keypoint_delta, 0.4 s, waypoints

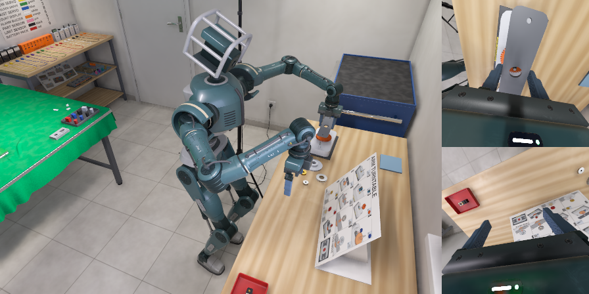R 225 720 728, 0 100 0, 51 0 86, 110. L 533 900 1322, 0 100 1, 88 1 -47, 53. Base. Camera 1037, -2 61 79, 100 3 0

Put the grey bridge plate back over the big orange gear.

R500500500 L498525501490500505508501497 B500500500
